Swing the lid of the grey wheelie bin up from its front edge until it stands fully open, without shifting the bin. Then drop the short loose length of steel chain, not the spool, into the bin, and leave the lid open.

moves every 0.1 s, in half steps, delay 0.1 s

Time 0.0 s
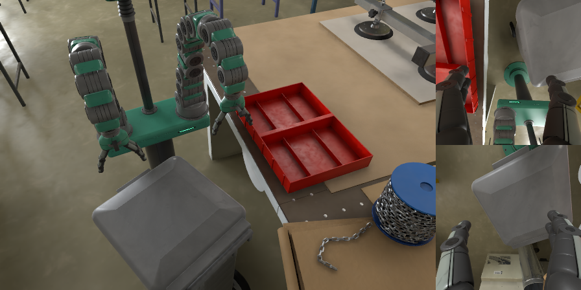C546 R409710434500600500592500540126t500425646i512574647m488574647e386634493 L507710477500600500408500460126t500575645i512426647m488426647e481634534

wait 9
L503502497t500499500i500501500m500501500
L517506486496500498500t500494500i500506500m500506500
L534512471492500494500t500488500i500512500m500512500
L552520455487502490500t500488500i500512500m500512500
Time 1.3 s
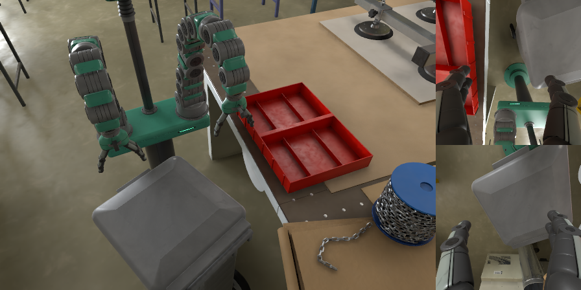C546 R409710434500600500592500540126t500425646i512574647m488574647e386634493 L510711475501600498408500460124t500571646i512430647m488430647e482634533

L565526446483502488500t500490500i500511500m500511500
L570530439481502487500t500493500i500511500m500511500
L573530438481502487500t500495500i500511500m500511500
L576528437480502487500t500495500i500509500m500509500
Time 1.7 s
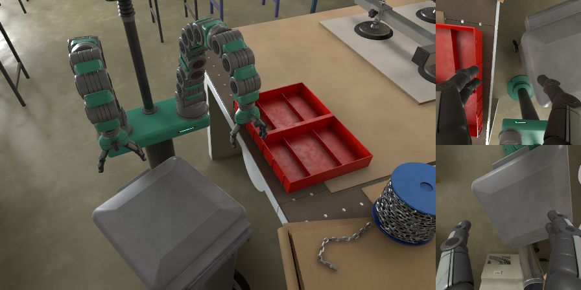C546 R409710434500600500592500540126t500425646i512574647m488574647e386634493 L524717462509599487408503461097t500559646i512445647m488445647e488639528

L575530439480502487500t500494500i500504500m500504500
L574532436480502485500t500493500i500503500m500503500
L574532436480502485500t500497500i500506500m500506500
L573530438480500487500t500502500i500501500m500501500
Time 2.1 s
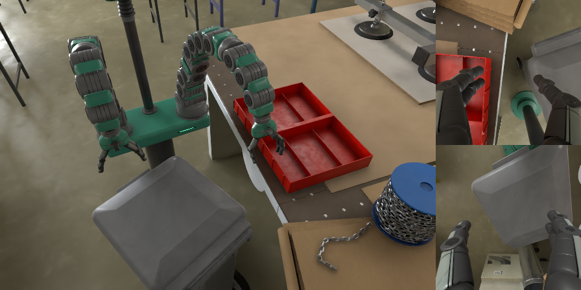C546 R409710434500600500592500540126t500425646i512574647m488574647e386634493 L541723448518595473408507462084t500552646i512451647m488451647e496646522

L575530439480500487500t500498500
L575532439480502485500t500491500i500505500m500505500
L573530438479502484500t500497500i500499500m500499500
L574530436479502484500
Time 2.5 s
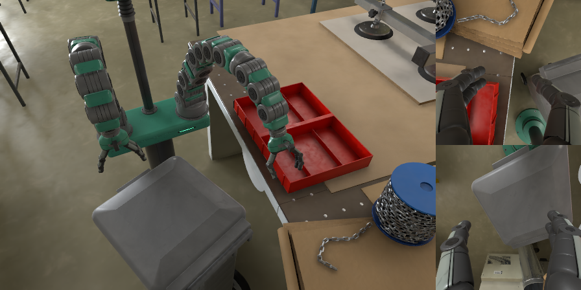C546 R409710434500600500592500540126t500425646i512574647m488574647e386634493 L557729434526588461408510462076t500548646i512455647m488455647e505654515

L576532437480502487500
L576530437478502486500
L575532439477502483500
L573536438479500484500
